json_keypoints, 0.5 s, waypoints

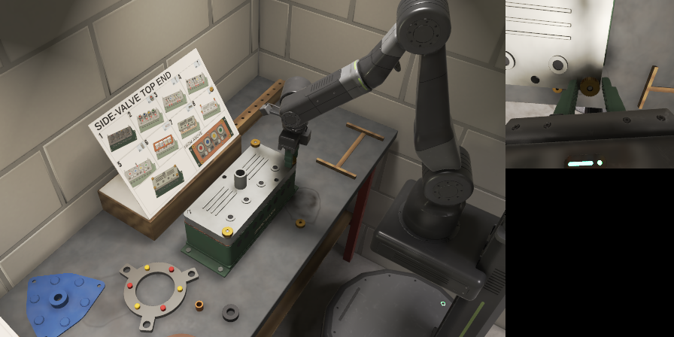R 455 95 154, 0 0 -100, 19 -98 0, 35. Base. Camera -27 996 1149, 39 -58 -71, -82 -57 0
{"arm": {"points": [454.8, 94.4, 274.1, 449.6, 121.6, 154.1, 459.9, 67.6, 154.1]}, "base": [0.0, 0.0, 0.000]}

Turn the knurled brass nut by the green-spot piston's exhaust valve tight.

{"arm": {"points": [454.7, 94.3, 274.6, 452.7, 104.3, 154.6, 456.5, 84.6, 154.6]}, "base": [0.0, 0.1, 0.000]}
